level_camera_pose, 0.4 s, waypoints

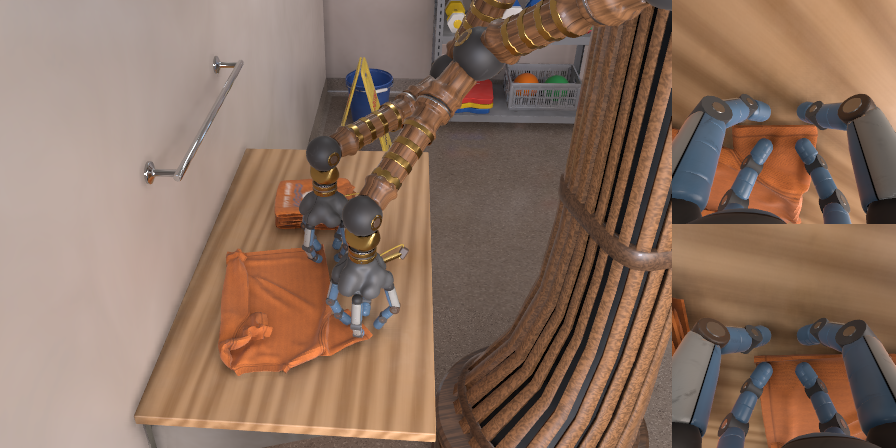R -53 1061 1399, -1 100 0, -65 0 -76, 48, tips 0 -34 179, 34 0 179, 0 34 179, -34 0 179. L 28 1061 1137, -1 100 0, 98 0 -22, 48, tips 0 34 179, 34 0 179, 0 -34 179, -34 0 179. Base. Camera 1080, -2 57 82, 100 3 0
R487765600499600500435500424048t500500500i500500500m500500500r500500500 L507765534499600500598500478048t500500500i500500500m500500500r500500500 B500500500

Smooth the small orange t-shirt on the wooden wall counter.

R487766599500600500435500424033t500509500i490500500m500492500r507500500 L507766535500600500598500478033t500491500i491500500m500507500r507500500
